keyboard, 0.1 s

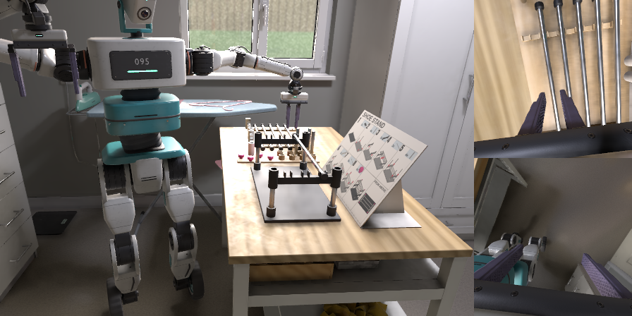R -538 188 992, 0 100 0, -93 0 -38, 128. L 287 475 1675, 0 100 0, -100 0 -4, 31. Base. Camera 553, 1 36 93, 100 -2 0

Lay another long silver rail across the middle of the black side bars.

L> f10 l1
